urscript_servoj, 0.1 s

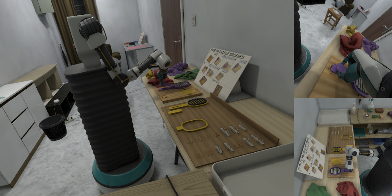R joints 12 -1 102 36 -103 -66, 421 -118 77, 0 0 -100, 21 98 0, 13, tips 15 28 124, 16 67 125, 6 45 63, -10 42 56, -22 42 51. Torso joints 413. Base. Camera -50 -1197 525, 27 86 -42, 92 -36 -14
servoj([0.2180, -0.0256, 1.7865, 0.6227, -1.7951, -1.1516])
rq_move(220)
set_thumb([0.015, 0.028, 0.124])
set_index([0.016, 0.067, 0.125])
set_middle([0.006, 0.045, 0.063])
set_ring([-0.010, 0.042, 0.056])
set_little([-0.022, 0.042, 0.051])
set_torso([0.413])
set_base([0.000, 0.000, 0.0000])

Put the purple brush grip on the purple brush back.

servoj([0.2109, -0.0369, 1.7524, 0.6059, -1.7592, -1.1800])
rq_move(255)
set_thumb([0.016, 0.042, 0.120])
set_index([0.017, 0.053, 0.121])
set_middle([0.006, 0.045, 0.062])
set_little([-0.021, 0.041, 0.051])
set_base([0.000, 0.000, 0.0001])
